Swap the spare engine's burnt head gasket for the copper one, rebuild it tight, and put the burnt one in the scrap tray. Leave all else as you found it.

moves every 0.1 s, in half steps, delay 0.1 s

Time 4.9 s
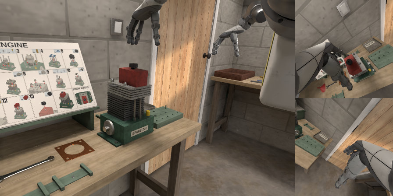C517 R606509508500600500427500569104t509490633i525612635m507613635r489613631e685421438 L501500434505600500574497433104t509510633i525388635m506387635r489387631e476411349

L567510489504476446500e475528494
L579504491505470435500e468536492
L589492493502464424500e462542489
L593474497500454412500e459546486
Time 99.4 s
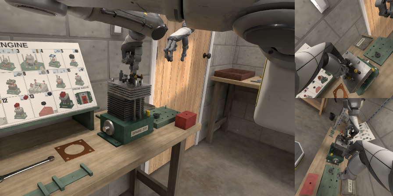C517 R538517480499600500414499448061t512512634i525590636m507590636r489544572e644458481 L489529443501600500555499416001t516463634i517438635m507453571r489455562e452475345

L503498497500478503500t500500499i501500500m500500502r500501502
L503498497500534503500t500501500i500499500
L502498496499578501500
L499498496500600500500t500501500i500499500e471498434
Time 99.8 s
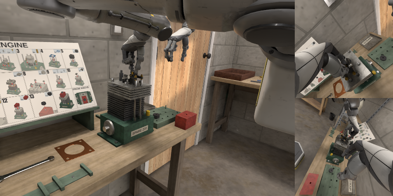C517 R538517480499600500414499448061t512512634i525590636m507590636r489544572e644458481 L490529444500600500556500417004t516464634i517436635m507453572r489456563e454476349

L499500496501604499500
L499498496501602499500i500500499
L497496497501600499500
L496496498500596497500
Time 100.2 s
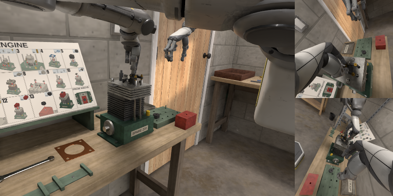C517 R538517480499600500414499448061t512512634i525590636m507590636r489544572e645458481 L490529443499600499486499401005t516465634i517435635m507453572r489456564e449474339

L497496500500596497500
L501496499500598497500
L503496497500602497500
L503496497500584497500t500499501i499499501m499500508r500501508
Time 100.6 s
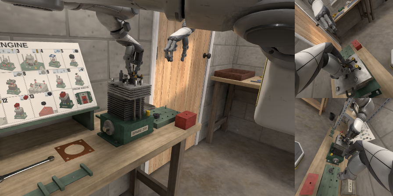C517 R538517480499600500414499448061t512512634i525590636m507590636r489544572e645458481 L489529444499600500425499434005t516465634i517435634m507453572r489456564e450474342

L503496497500542497500t500497501i499497501
Lt500496500
L500496494499504499500t500497499i500502499m500500501
L502498496t500494498i501508498m500500498r500499498
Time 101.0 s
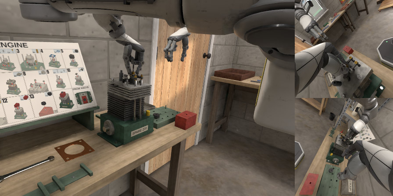C517 R538517480499600500414499448061t512512634i525590636m507590636r489544572e644458481 L489529444500600500410500457005t516464635i517432635m506453580r490457571e453479349

L503500497500498500500t501490497i502511497m500500496r500500497
L501498499500474500500t501491497i501507498r500500497
L500498497500436500500t501490497m500500497r500500497e481472457
L499498496501408501500t501489496i501506498m500500497r500500497
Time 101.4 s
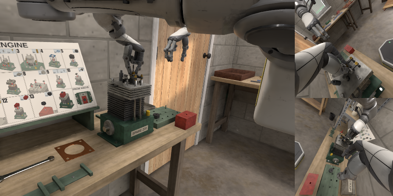C517 R538517480499600500414499448061t512512634i525590636m507590636r489544572e645458481 L489529444500600499415500447002t516463634i517437634m507453576r490457568e453479348

L500498494501402501500t501488496i501507498m500500497r500500497
L503498494503404500500t501490497m500500497r500500497e490486469
L503498497503404500500t501490497m500500497r500499497e492528486
L503498497503400500500
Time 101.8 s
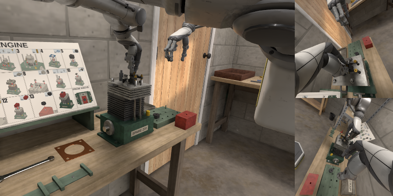C517 R538517480499600500414499448061t512512634i525590636m507590636r489544572e645458481 L489529443500600499470498405001t517462634i517437635m507452572r490456564e449470338

L504498499503396500500t501490497i501508497m500500497r500499498
L504498499501394501500
L504498499501394501500t501490497m500499497r500499498
L503498500500406503500t501493498i501506498m500499499r500499499e533502573
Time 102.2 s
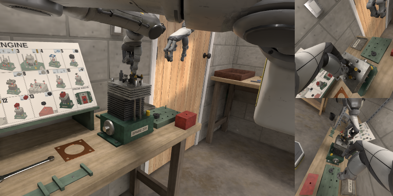C517 R538517480499600500414499448061t512512634i525590636m507590636r489544572e644458481 L489529443501600499543499410001t517462634i517437634m507452569r489455562e450476343

L503498500500446503500t500498500i500502500m500500501r500500501
L501498499500494503500t500501500i500499500
L500498497500548503500
L499498496499586501500t500501500i500499500e473500443
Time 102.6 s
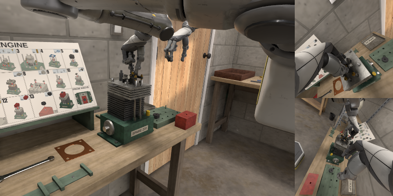C517 R538517480499600500414499448061t512512634i525590636m507590636r489544572e644457481 L490529444501600500565500424003t516463634i517436635m507452569r490455562e454476351

L497498494500602500500
L496498496501604499500
L497498497501602499500
L499496499501598499500
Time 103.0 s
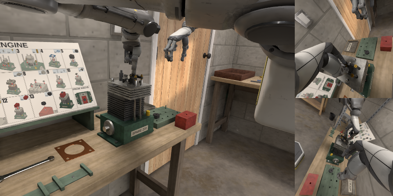C517 R538517480499600500414499448061t512512634i525590636m507590636r489544572e644458481 L490529443499600499489499401005t516464634i517435635m507452570r489455562e449474338

L497496500501596499500t500500499
L497496500500596497500i500501500
L500496497500598497500
L503496497500602497500t499502501i499498501m500501506r500501505
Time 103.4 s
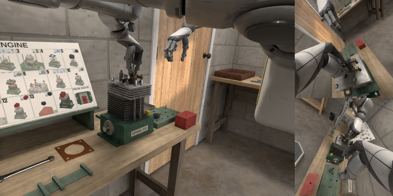C517 R538517480499600500414499448061t512512634i525590636m507590636r489544572e644458481 L489529444499600499434499425005t516465633i517435635m507452570r489455562e450473340

L503496497500574497500i500499500m500501511r500502509
L504498496500530497500t500496500i500505499m500500508r500501507
Lt501490497i502510497m500499500r500499500
L500496494500504500500t500499500i500500501m500500501r500500501
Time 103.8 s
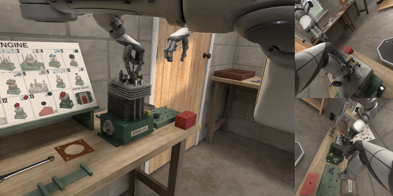C517 R538517480499600500414499448061t512512634i525590636m507590636r489544572e644458481 L489529444500600501410500457004t516465634i517437635m507453579r490457570e453479349

Lt500498499i500499500
Lt500495499i500504499m500500501r500500501
Lt501491497i501508497m500500496r500500497
Lt501491498
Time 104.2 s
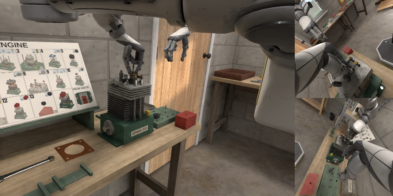C517 R538517480499600500414499448061t512512634i525590636m507590636r489544572e645458481 L489529444500600500409500459002t516464634i517437635m507453579r490456570e453479350

Lt501493498i501505498m500500497r500500497
L500498497500498500500t500496499i500501500m500500497r500500497
L500498497500494500500t500496499m500500497r500500497
L500498497499464501500t500496499m500500497r500499498
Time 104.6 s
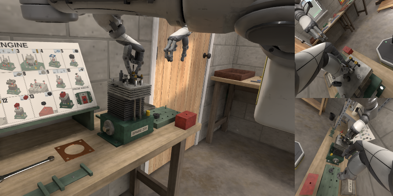C517 R538517480499600500414499448061t512512634i525590636m507590636r489544572e645458481 L489529444500600500409500458002t516463634i517437635m507453574r490457566e453479350

L500498497499424501500t500496499i500503499e480468453
L499498496501404501500t500495499i500504499
L500498494503402500500t501493498i501505498m500500499r499499499
L503498494503404500500t500493498i501506498m500499498r499499498e491494473
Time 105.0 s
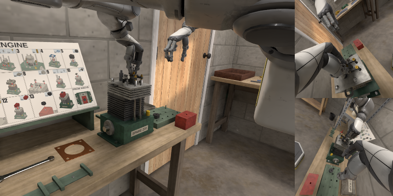C517 R538517480499600500414499448061t512512634i525590636m507590636r489544572e645458481 L489529444499600498443498418002t516463634i517437635m507453572r490456564e450473342

L503500497503402500500t500492498i501508498m500499497r500499498e493530490
L503500497503400500500t500490497i501509497r500499498
L503498497503396500500t500490497m500500498r500499498
L503498497501394501500t501489497i502510497
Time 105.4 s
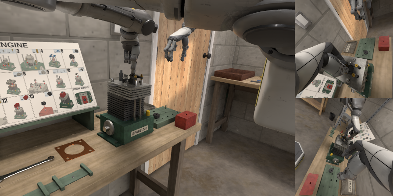C517 R538517480499600500414499448061t512512634i525590636m507590636r489544572e645458481 L489529443500600499512499401002t516462634i517437635m507451569r489454562e449474339

L504498499501394501500t501490497
L503498500501416504500t500495498i501506498
Lt500499500i500501500
L501498499500512503500t500501500i500499500m500500501e499494496
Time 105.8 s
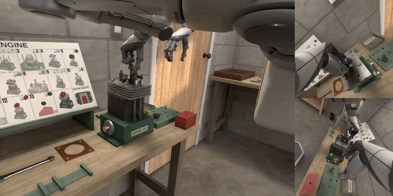C517 R538517480499600500414499448061t512512634i525590636m507590636r489544572e644458481 L489529444501600500570500428002t516463634i517437635m507452568r489454561e454477350

L502500496499562501500
L497500494499592501500t500501500i500499500
L497498494500604500500i500499500
L497498494500604497500t500502500i499498499e483484453
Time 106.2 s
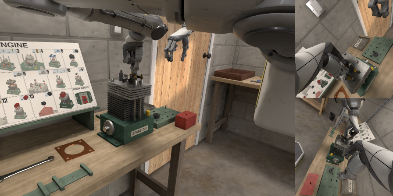C517 R538517480499600500414499448061t512512634i525590636m507590636r489544572e644459481 L490529444499600499530499405004t516464634i517435635m507452569r489454561e451476344

L497496497500600497500i499499499
L499496499501598499500
L497498500501596499500i500499500m500502504r500502505
L497496500500596497500t500501500i500498501m500501504r500501506
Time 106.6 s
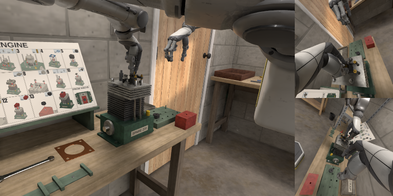C517 R538517480499600500414499448061t512512634i525590636m507590636r489544572e645458481 L489529443498600499459498409007t516466634i517434635m507452569r489454561e449472338

L500496497500600497500m500502505r500501506
L503496497500598497500t500499500m499500508r500501507
L503498497500560497500t501496500i500504500
Li500505500
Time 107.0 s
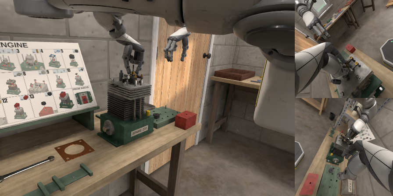C517 R538517480499600500414499448061t512512634i525590636m507590636r489544572e644458481 L489529444499600501411500454006t516466634i517432636m507454578r489456570e452478347

L500498494499504499500t500501500i500505500
L503496494499504499500i501505500
L502498496500500500500t500497499i500503499r500500499
L500500497500488500500t501492498i501506497m500500498r500500498
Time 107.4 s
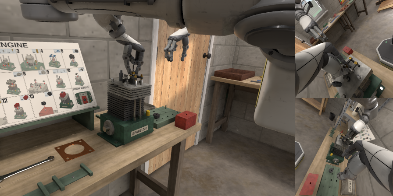C517 R538517480499600500414499448061t512512634i525590636m507590636r489544572e645458481 L490529444500600500409500458004t516466634i517437636m506453580r489456572e454479350

L497500497500452500500t501491498i501507497m500500496r500500497
L497498497500418503500t500492498r500500497
L499498496501402501500t500494499i501505499m500500497r500500497e482448446
L500498494503402500500t500493499i501508498m500500497r500500497
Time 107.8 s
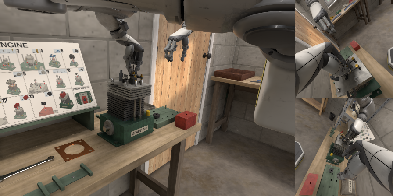C517 R538517480499600500414499448061t512512634i525590636m507590636r489544572e645458481 L489529444499600499433498425002t516463634i517438635m507453577r489456568e451476343

L503498494503404500500t500492498i501509497m500500497r500500497e489510474
L503500497503402500500t500491497i501511496m500500497r500499497
L503500497503398500500t500491497i502511496m500500497r500499497
L503498497503396500500t500490497m500500497r500499497
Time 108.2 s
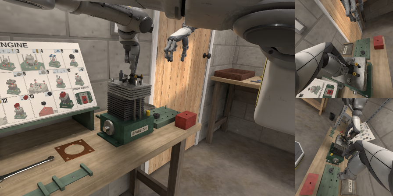C517 R538517480499600500414499448061t512512634i525590636m507590636r489544572e644458481 L489529444500600499499499400001t516463634i517438635m507453573r489455564e449473338

L503498497501394501500t500490497m500500497r500499497
L503498497500396503500t500491498i501509497
L503498497500428503500t500496499i501504499m500500499r500500501
L504498499500474503500t500501500i501500500m500500502
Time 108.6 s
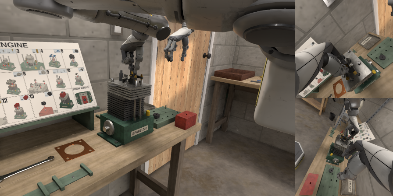C517 R538517480499600500414499448061t512512634i525590636m507590636r489544572e644458481 L489529443501600500566499425001t516463634i517438635m507452570r489454561e453476349

L503498497500528503500i500499500e492494483
Re491502503 L500498497499574501500t500501500
L499498496500598500500t500501500i499499500
L499496496501606499500t500502500i500499500
